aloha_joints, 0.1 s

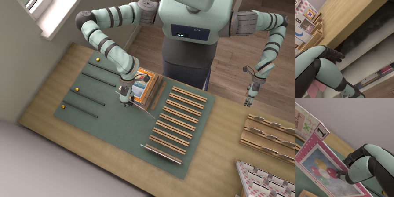R joints 121 74 -89 112 -125 90 -120, 558 -181 984, -7 14 -99, 95 -30 -11, 0, tips 13 32 104, 17 45 105, 3 44 105. L joints -35 43 22 142 58 -66 35, 287 384 720, -1 0 -100, -100 0 1, 81, tips 13 10 103, 18 -89 104, 3 -90 105. Torso joints 142. Base. Camera 832 64 1832, -33 -19 -92, -27 96 -10
[-0.605, 0.754, 0.379, 2.484, 1.006, -1.150, 0.606, 1.00, 0.013, 0.010, 0.103, 0.018, -0.089, 0.104, 0.003, -0.090, 0.105, 2.105, 1.287, -1.549, 1.957, -2.184, 1.567, -2.088, 0.00, 0.013, 0.032, 0.104, 0.017, 0.045, 0.105, 0.003, 0.044, 0.105, 0.142, 0.000, 0.000, 0.000]

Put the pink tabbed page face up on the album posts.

[-0.605, 0.754, 0.378, 2.485, 1.006, -1.151, 0.607, 1.00, 0.013, 0.010, 0.103, 0.018, -0.089, 0.104, 0.003, -0.090, 0.105, 2.065, 1.393, -1.512, 1.978, -2.078, 1.565, -2.062, 0.00, 0.014, 0.042, 0.100, 0.017, 0.039, 0.102, 0.004, 0.041, 0.103, 0.142, 0.000, 0.000, 0.000]
